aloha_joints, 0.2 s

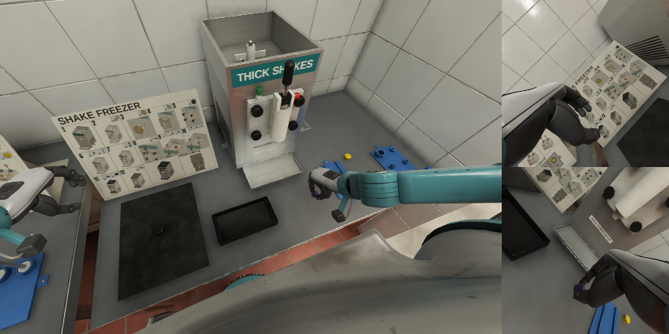R joints -6 82 -35 139 5 -52 72, 320 -310 813, 1 -5 -100, 99 14 0, 4, tips 16 32 125, 16 58 126, 7 45 63. L joints 32 80 -40 140 25 -53 64, 449 278 968, 31 -5 -95, -94 16 -31, 36, tips 16 -21 124, 24 -72 125, 6 -72 125. Torso joints 299. Base. Camera 139 -25 1343, 53 -20 -82, -35 -94 0
[0.559, 1.400, -0.699, 2.448, 0.440, -0.933, 1.110, 0.37, 0.016, -0.021, 0.124, 0.024, -0.072, 0.125, 0.006, -0.072, 0.125, -0.107, 1.428, -0.612, 2.427, 0.092, -0.903, 1.259, 0.04, 0.016, 0.032, 0.125, 0.016, 0.058, 0.126, 0.007, 0.045, 0.063, 0.299, 0.000, 0.000, 0.000]

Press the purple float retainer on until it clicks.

[0.559, 1.400, -0.699, 2.447, 0.440, -0.932, 1.110, 0.37, 0.016, -0.021, 0.124, 0.024, -0.072, 0.125, 0.006, -0.072, 0.125, -0.044, 1.295, -0.645, 2.497, 0.042, -1.192, 1.088, 0.00, 0.017, 0.041, 0.122, 0.017, 0.048, 0.123, 0.007, 0.045, 0.063, 0.299, 0.000, 0.000, 0.000]
